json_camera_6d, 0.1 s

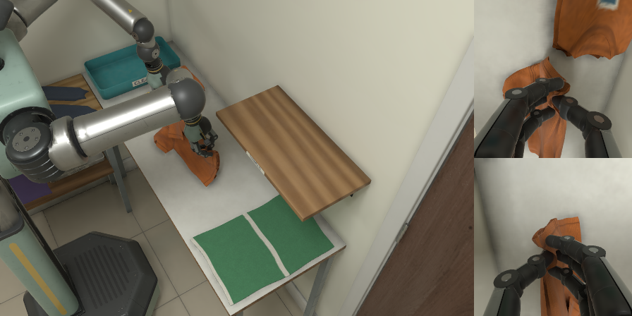R -102 -30 1587, 24 62 75, -83 54 -17, 0, tips 0 -8 144, 23 0 144, 0 10 148, -23 -2 145. L -261 -233 1739, 15 54 83, 83 -52 19, 2, tips 0 7 144, 23 4 144, 0 -13 147, -23 -2 145. Base. Camera 2130, 1 -62 -78
{"right": {"position": [-0.102, -0.030, 1.587], "rotation": [0.509, 0.578, -0.638, -0.826, 0.535, -0.175], "gripper": 0.000, "thumb": [0.000, -0.008, 0.144], "index": [0.023, 0.000, 0.144], "middle": [0.000, 0.010, 0.148], "ring": [-0.023, -0.002, 0.145]}, "left": {"position": [-0.261, -0.233, 1.739], "rotation": [-0.534, -0.660, 0.529, 0.832, -0.522, 0.189], "gripper": 0.002, "thumb": [0.000, 0.007, 0.144], "index": [0.023, 0.004, 0.144], "middle": [0.000, -0.013, 0.147], "ring": [-0.023, -0.002, 0.145]}, "base": [0.000, 0.000, 0.000]}

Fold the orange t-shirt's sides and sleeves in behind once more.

{"right": {"position": [-0.095, -0.030, 1.594], "rotation": [0.507, 0.572, -0.645, -0.823, 0.543, -0.165], "gripper": 0.000, "thumb": [0.000, 0.001, 0.139], "index": [0.023, -0.001, 0.144], "middle": [0.000, 0.001, 0.144], "ring": [-0.023, -0.004, 0.144]}, "left": {"position": [-0.255, -0.233, 1.746], "rotation": [-0.538, -0.658, 0.527, 0.827, -0.533, 0.179], "gripper": 0.000, "thumb": [0.000, -0.002, 0.140], "index": [0.023, 0.005, 0.144], "middle": [0.000, -0.006, 0.144], "ring": [-0.023, 0.001, 0.144]}, "base": [0.000, 0.000, 0.000]}
